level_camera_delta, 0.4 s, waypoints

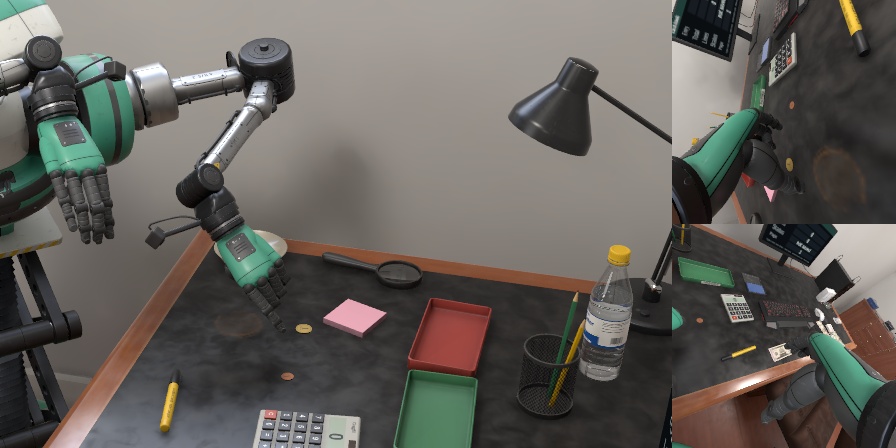R -314 712 1386, 0 100 0, 55 0 -84, 96, tips 15 -12 123, 21 106 124, 4 106 125, -13 107 122, -28 104 102. L -72 933 1510, 37 91 18, -47 1 89, 61, tips 15 5 124, 15 -98 125, 6 -43 74, -10 -40 66, -21 -39 60. Camera 986, 2 46 89, 100 -4 0

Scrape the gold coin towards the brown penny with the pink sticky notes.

R500500500500500500500 L624505554498449504499t500499501i500500500m500499500r500500500l500500500
